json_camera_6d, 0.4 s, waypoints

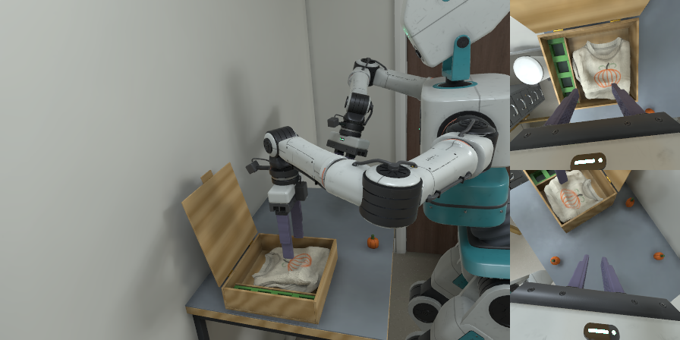R 243 58 1112, -21 96 18, -45 -26 85, 30. L 94 178 900, 14 93 34, 36 -37 86, 81. Base. Camera 609, -14 -93 -34
{"right": {"position": [0.243, 0.058, 1.112], "rotation": [-0.868, -0.101, -0.486, -0.448, -0.262, 0.855], "gripper": 0.030}, "left": {"position": [0.094, 0.178, 0.900], "rotation": [-0.922, 0.001, 0.388, 0.360, -0.368, 0.857], "gripper": 0.081}, "base": [0.000, 0.000, 0.000]}

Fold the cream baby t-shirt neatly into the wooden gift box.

{"right": {"position": [0.247, 0.049, 1.131], "rotation": [-0.922, -0.100, -0.374, -0.334, -0.282, 0.899], "gripper": 0.030}, "left": {"position": [0.105, 0.173, 0.910], "rotation": [-0.923, -0.006, 0.385, 0.361, -0.363, 0.859], "gripper": 0.080}, "base": [0.000, 0.000, 0.000]}
